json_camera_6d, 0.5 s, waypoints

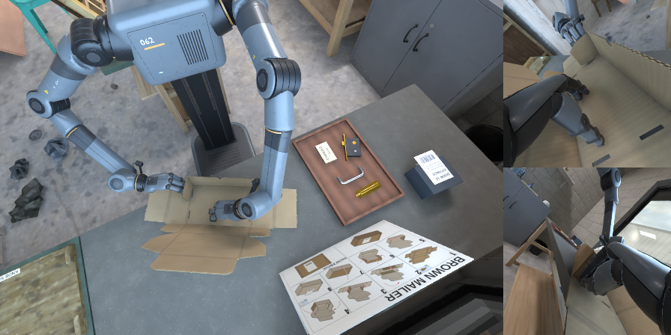R -265 75 922, 67 38 64, 74 -29 -61, 0, tips 16 41 123, 24 52 125, 6 50 124, -13 51 121. L -82 167 884, 5 40 92, 100 5 -8, 86, tips 16 5 124, 28 -99 125, 6 -96 124, -17 -100 121. Base. Camera 1690, -7 -38 -92
{"right": {"position": [-0.265, 0.075, 0.922], "rotation": [0.044, -0.881, 0.472, 0.739, -0.289, -0.609], "gripper": 0.000, "thumb": [0.016, 0.041, 0.123], "index": [0.024, 0.052, 0.125], "middle": [0.006, 0.050, 0.124], "ring": [-0.013, 0.051, 0.121]}, "left": {"position": [-0.082, 0.167, 0.884], "rotation": [0.076, -0.917, 0.392, 0.996, 0.050, -0.077], "gripper": 0.086, "thumb": [0.016, 0.005, 0.124], "index": [0.028, -0.099, 0.125], "middle": [0.006, -0.096, 0.124], "ring": [-0.017, -0.100, 0.121]}, "base": [0.000, 0.000, 0.000]}

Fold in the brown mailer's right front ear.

{"right": {"position": [-0.200, 0.062, 0.921], "rotation": [0.033, -0.944, 0.328, 0.735, -0.200, -0.648], "gripper": 0.000, "thumb": [0.017, 0.044, 0.122], "index": [0.024, 0.049, 0.124], "middle": [0.006, 0.050, 0.124], "ring": [-0.013, 0.052, 0.121]}, "left": {"position": [-0.080, 0.168, 0.897], "rotation": [0.081, -0.922, 0.380, 0.995, 0.056, -0.077], "gripper": 0.088, "thumb": [0.017, 0.005, 0.124], "index": [0.028, -0.098, 0.126], "middle": [0.006, -0.098, 0.124], "ring": [-0.018, -0.100, 0.121]}, "base": [0.000, 0.000, 0.000]}
